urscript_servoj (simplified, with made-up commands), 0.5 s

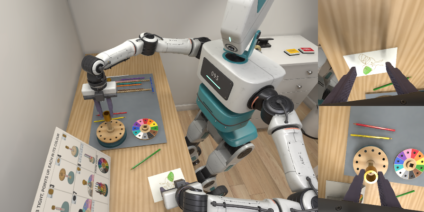R joints 103 8 -96 42 -78 97 -42, 611 -117 1015, 0 0 -100, -97 24 0, 33. L joints 68 65 -71 95 109 -79 110, 449 256 892, -6 -50 -87, 99 -12 0, 76. Torso joints 344. Base. Camera 622 487 1640, -29 -64 -71, -92 39 2
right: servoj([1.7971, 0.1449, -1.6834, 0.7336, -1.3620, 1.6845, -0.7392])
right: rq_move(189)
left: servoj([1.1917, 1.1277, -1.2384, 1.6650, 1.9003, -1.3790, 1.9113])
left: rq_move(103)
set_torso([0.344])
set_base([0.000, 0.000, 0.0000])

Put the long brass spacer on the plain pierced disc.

right: servoj([1.7693, 0.1589, -1.6901, 0.7683, -1.3748, 1.6481, -0.7214])
right: rq_move(209)
